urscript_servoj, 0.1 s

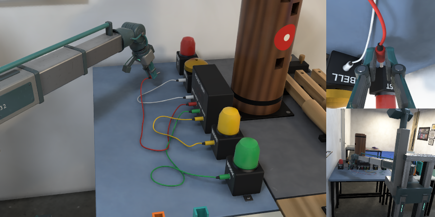R joints -47 89 164 164 -4 -65 10, 660 639 79, 33 26 -91, -62 79 0, 13. Torso joints 606. Base. Camera 470 -718 792, 15 83 -54, 99 -17 1
servoj([-0.8270, 1.5568, 0.164, 0.164, -0.0773, -1.1287, 0.1800])
rq_move(221)
set_torso([0.606])
set_base([0.000, 0.000, 0.0000])

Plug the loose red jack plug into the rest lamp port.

servoj([-0.8794, 1.5559, 0.191, 0.191, -0.1897, -1.1549, 0.4667])
rq_move(255)
